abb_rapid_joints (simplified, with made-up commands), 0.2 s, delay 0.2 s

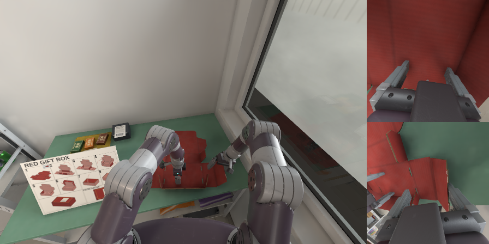R joints 12 46 34 79 39 32 -48, 458 -198 70, 0 34 -94, 2 -94 -34, 93. L joints -22 57 26 78 0 18 -69, 444 34 15, 0 0 -100, -100 1 0, 93. Torso joints 791. Base. Camera 22 -1 871, 72 1 -69, 1 -100 0
T_ROB_R: MoveAbsJ [12.0,45.5,33.9,79.0,38.8,32.1,-48.0], v10, fine, tool0;
T_ROB_R: g_MoveTo 93.3;
T_ROB_L: MoveAbsJ [-21.8,57.2,26.1,78.3,0.4,18.4,-68.9], v10, fine, tool0;
T_ROB_L: g_MoveTo 93.4;
Set_torso [790.5];
Set_base [0.0,0.0,0.0];

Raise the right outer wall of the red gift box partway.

T_ROB_R: MoveAbsJ [8.3,43.0,34.3,80.9,40.5,31.7,-46.0], v80, fine, tool0;
T_ROB_R: g_MoveTo 93.1;
T_ROB_L: MoveAbsJ [-21.8,58.3,26.1,77.5,0.9,18.2,-69.5], v30, fine, tool0;
T_ROB_L: g_MoveTo 94.0;
Set_base [-0.1,0.1,0.0];
